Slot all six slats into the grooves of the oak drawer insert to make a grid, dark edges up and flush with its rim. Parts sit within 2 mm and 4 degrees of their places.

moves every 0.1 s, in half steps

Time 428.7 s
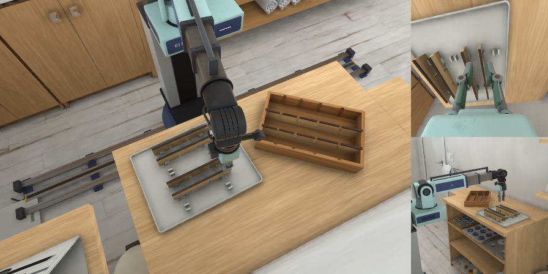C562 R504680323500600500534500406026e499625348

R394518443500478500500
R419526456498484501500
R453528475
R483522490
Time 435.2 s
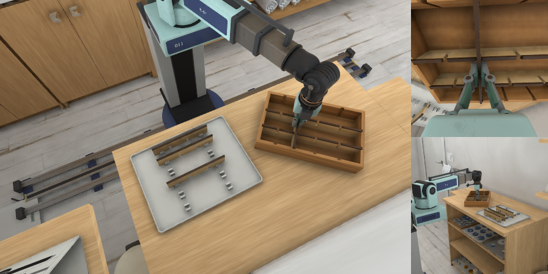C562 R572694366500600499595500470005e556636385

R500518500
hold
hold
R500504500500500500520
hold
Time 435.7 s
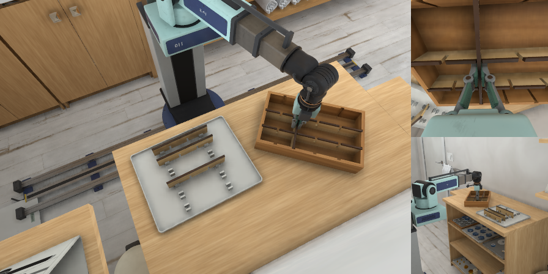C562 R572695366500600499595500470005e556638385

hold
hold
R500494500
R500472500
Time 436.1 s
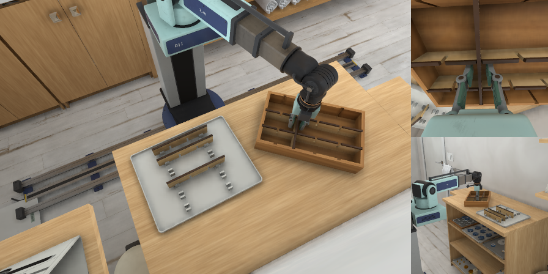C562 R572696366500600499595500470026e556638385

R496446498
R476424488500502500500
R449420476500508500500
R415440461500516500500
